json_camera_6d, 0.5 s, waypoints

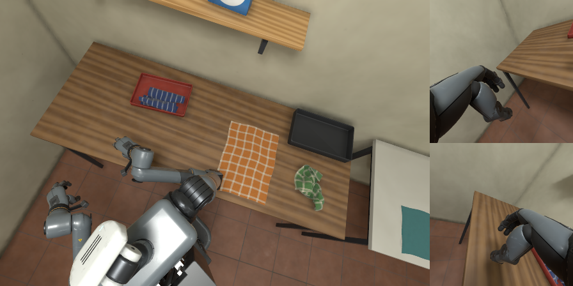R -422 42 993, -33 28 90, -66 -75 -1, 50, tips 17 14 124, 27 81 125, 6 80 125, -13 41 67. L -608 209 910, -13 11 99, 67 74 1, 50, tips 17 -13 124, 27 -80 125, 6 -81 125, -13 -40 67. Base. Camera 1146, 11 -33 -94
{"right": {"position": [-0.422, 0.042, 0.993], "rotation": [-0.671, 0.600, -0.436, -0.663, -0.748, -0.009], "gripper": 0.050, "thumb": [0.017, 0.014, 0.124], "index": [0.027, 0.081, 0.125], "middle": [0.006, 0.080, 0.125], "ring": [-0.013, 0.041, 0.067]}, "left": {"position": [-0.608, 0.209, 0.910], "rotation": [0.733, -0.659, 0.169, 0.667, 0.745, 0.007], "gripper": 0.050, "thumb": [0.017, -0.013, 0.124], "index": [0.027, -0.080, 0.125], "middle": [0.006, -0.081, 0.125], "ring": [-0.013, -0.040, 0.067]}, "base": [0.000, 0.000, 0.000]}

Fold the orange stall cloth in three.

{"right": {"position": [-0.421, 0.043, 0.991], "rotation": [-0.670, 0.601, -0.436, -0.663, -0.748, -0.012], "gripper": 0.050, "thumb": [0.017, 0.014, 0.124], "index": [0.027, 0.081, 0.125], "middle": [0.006, 0.080, 0.125], "ring": [-0.013, 0.040, 0.066]}, "left": {"position": [-0.607, 0.210, 0.908], "rotation": [0.733, -0.660, 0.164, 0.668, 0.744, 0.007], "gripper": 0.050, "thumb": [0.017, -0.014, 0.124], "index": [0.027, -0.080, 0.124], "middle": [0.006, -0.081, 0.125], "ring": [-0.013, -0.040, 0.067]}, "base": [-0.094, 0.000, 0.002]}
